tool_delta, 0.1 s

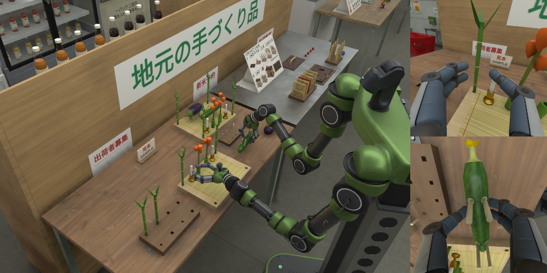R 284 1309 1569, -7 100 -3, 88 5 -47, 31, tips 0 -24 145, 12 24 146, -12 24 147. L -4 1218 1210, -96 5 29, 29 -1 96, 37, tips 0 28 146, 12 -26 146, -12 -26 147. Base. Camera 1372, 2 64 77, 100 -3 0

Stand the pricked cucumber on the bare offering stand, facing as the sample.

R439498471520467492485t500516494i500485495m500485495 L505507446485507508519t500510500i500490500m500490500 B500500500
